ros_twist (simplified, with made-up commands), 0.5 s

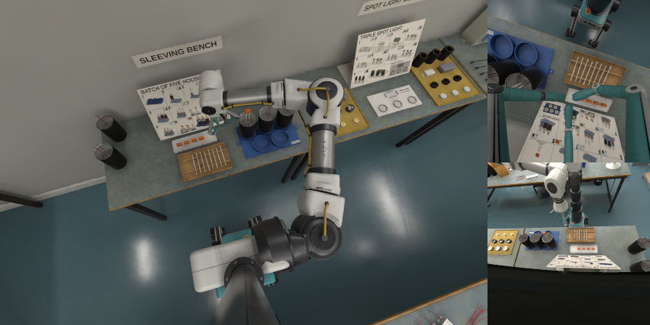R 563 -39 252, 0 -1 -100, 16 99 -1, 15, tips 0 -14 167, 12 7 167, -12 6 167. Base. Camera 37 -21 1158, 35 -8 -93, -24 -97 0

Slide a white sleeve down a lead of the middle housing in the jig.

twist: {linear: {x: 0.011, y: 0.180, z: -0.170}, angular: {x: 0.00, y: 0.00, z: 0.19}}
gripper: {position: 0.016}
thumb: {thumb_x: 0.000, thumb_y: 0.000, thumb_z: 0.000}
index: {index_x: 0.000, index_y: 0.000, index_z: 0.000}
middle: {middle_x: 0.000, middle_y: 0.000, middle_z: 0.000}
cmd_vel: {linear: {x: 0.000, y: 0.000}, angular: {z: 0.000}}
